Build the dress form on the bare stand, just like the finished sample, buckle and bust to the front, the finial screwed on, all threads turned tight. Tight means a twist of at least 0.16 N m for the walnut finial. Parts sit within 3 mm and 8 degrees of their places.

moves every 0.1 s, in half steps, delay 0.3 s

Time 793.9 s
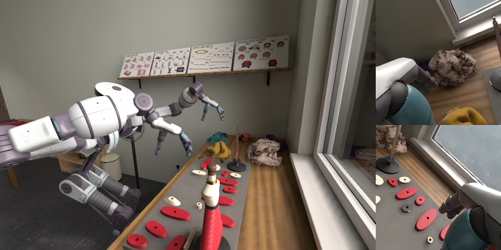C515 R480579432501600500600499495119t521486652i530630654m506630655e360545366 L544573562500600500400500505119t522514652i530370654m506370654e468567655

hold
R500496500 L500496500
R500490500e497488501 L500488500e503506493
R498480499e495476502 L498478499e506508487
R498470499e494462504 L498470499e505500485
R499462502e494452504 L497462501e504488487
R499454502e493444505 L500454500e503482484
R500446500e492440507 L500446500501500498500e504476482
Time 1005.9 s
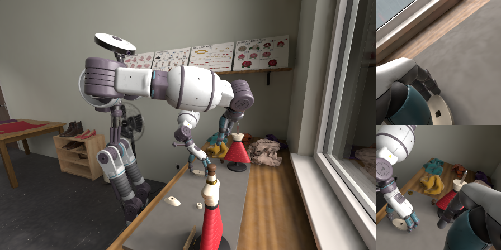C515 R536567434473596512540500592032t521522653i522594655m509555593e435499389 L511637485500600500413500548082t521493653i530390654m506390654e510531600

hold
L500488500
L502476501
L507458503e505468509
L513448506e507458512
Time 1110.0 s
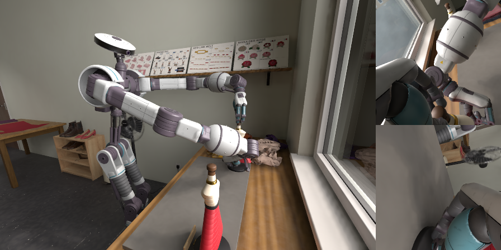C515 R567633496532574559412499548000t520549651i526565655m509555585e475547439 L576564504501600499509501600017t521461653i534424655m509424654e511507618

L503502495504590500500
L502500496504568502500
hold
L501502498504510500500
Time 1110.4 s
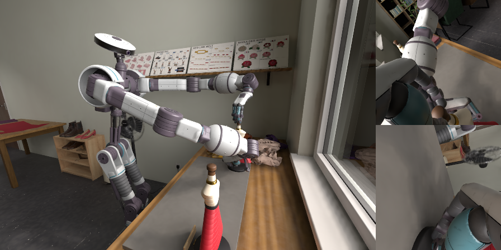C515 R567634496532574559412499548000t520549651i526565655m509555585e475547439 L576564504501600498568501573017t522462653i534424655m509424654e512510594

hold
hold
L501500498504498502500t502469488i497516494m499513494
Lt501484495i499508497m500507497
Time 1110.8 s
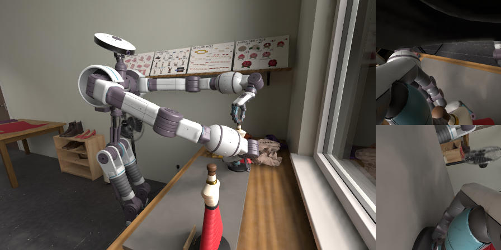C515 R567634496532574559412499548000t520549652i526565655m509555585e476547439 L576564503500600498583501555017t522462653i534424655m509424654e510509577

Ri501500500 L501500498502498501500t501500500i501500500m501500500
Lt501500500i500499500m500499500
L502502501502496501500t500499500
L502502501502494501500t500499500i499499500m500499500
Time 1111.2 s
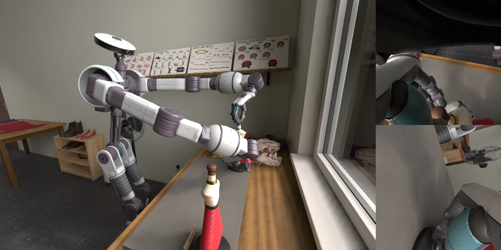C515 R567634496532574559412499548000t519549652i526565655m509555585e475547439 L576564503500600499583501556018t521463653i534424654m509424654e510509576

L503504499502486501500t500500499i500498500m500498500
L503504499500456500500t501503499i500495500m500494500e511502587
L504504502500426500500t501506499i500492500m500491500
L504502506500408500500t500508500i500491500m500491500
